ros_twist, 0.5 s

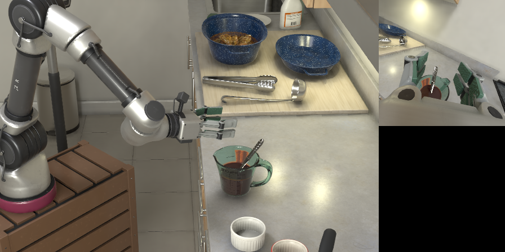R 730 273 1146, 35 92 -18, 93 -36 0, 70. Camera 1688 -878 1967, -60 64 -49, 73 68 0

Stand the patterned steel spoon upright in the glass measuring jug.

twist: {linear: {x: -0.008, y: -0.020, z: 0.019}, angular: {x: 0.00, y: 0.00, z: 0.00}}
gripper: {position: 0.110}
